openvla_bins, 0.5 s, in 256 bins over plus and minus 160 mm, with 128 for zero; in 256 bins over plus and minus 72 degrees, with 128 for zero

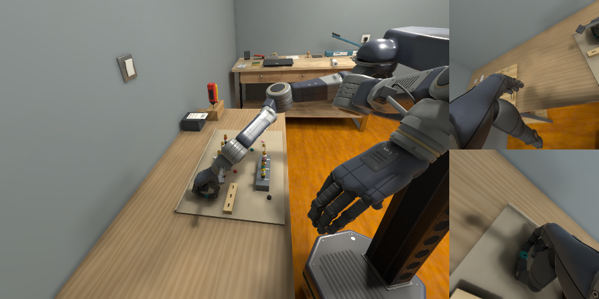R -67 182 825, 8 84 54, -98 -5 21, 5, tips 18 32 106, 19 60 108, 7 43 71, -10 41 63, -22 39 57. L 214 106 381, 8 83 55, 98 -15 8, 96, tips 15 12 123, 21 -106 124, 4 -106 125, -13 -107 122, -28 -104 102. Base. Camera 1402, -8 -83 -55

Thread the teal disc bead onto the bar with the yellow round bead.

141 90 116 128 123 125 7 128 128 128 128 128 128 128 128 128 128 128 128 128 128 127 128 128 128 128 128 128 255 128 128 128 128 128 128 128 128 128 128 128 128 128 128 128 128 128 128
